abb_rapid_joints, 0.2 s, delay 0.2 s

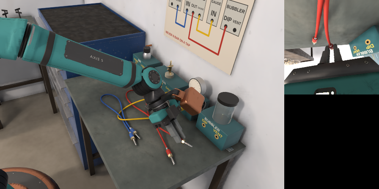R joints 19 5 113 -53 49 90, 665 -347 50, 15 -69 -71, 97 23 -1, 13. Camera 232 -662 606, 51 62 -59, 79 -61 4
MoveAbsJ [18.8,4.7,113.3,-52.9,48.9,89.8], vmax, fine, tool0;
g_MoveTo 13.4;

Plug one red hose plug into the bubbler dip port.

MoveAbsJ [23.4,0.8,115.8,-41.3,28.6,57.4], vmax, fine, tool0;
g_MoveTo 0.2;
